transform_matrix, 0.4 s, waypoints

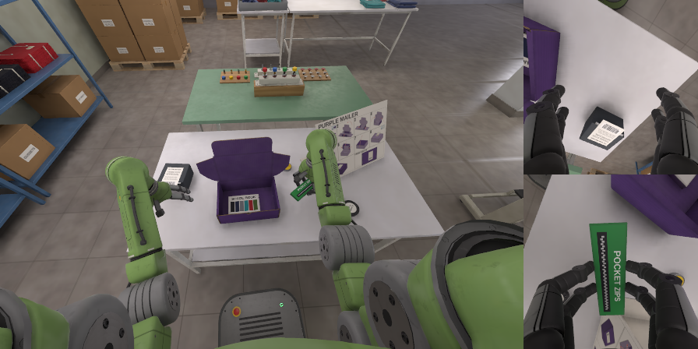R 514 -248 113, 1 -1 -100, 83 56 0, 39, tips 19 -28 146, 18 27 145, -18 27 146, -18 -28 146. L 479 289 146, 17 -1 -99, -35 93 -7, 126, tips 18 74 147, 18 -74 147, -18 -74 147, -18 74 147. Base. Head -7 53. Camera 106 -9 775, 59 -7 -80, -12 -99 0
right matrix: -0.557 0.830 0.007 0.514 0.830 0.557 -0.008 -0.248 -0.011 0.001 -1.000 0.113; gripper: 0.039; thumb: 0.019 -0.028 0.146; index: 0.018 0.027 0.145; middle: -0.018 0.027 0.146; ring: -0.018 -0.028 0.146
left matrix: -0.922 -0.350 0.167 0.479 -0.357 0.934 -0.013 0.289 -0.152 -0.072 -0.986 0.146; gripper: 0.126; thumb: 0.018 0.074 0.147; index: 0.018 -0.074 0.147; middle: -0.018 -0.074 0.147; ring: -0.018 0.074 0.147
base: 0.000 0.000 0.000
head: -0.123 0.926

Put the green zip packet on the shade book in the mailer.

right matrix: -0.253 0.967 0.007 0.516 0.968 0.253 0.003 -0.100 0.001 0.008 -1.000 0.115; gripper: 0.024; thumb: 0.019 -0.015 0.142; index: 0.018 0.006 0.139; middle: -0.018 0.006 0.139; ring: -0.018 -0.007 0.140
left matrix: -0.922 -0.349 0.167 0.479 -0.356 0.934 -0.013 0.289 -0.151 -0.072 -0.986 0.146; index: 0.018 -0.073 0.147
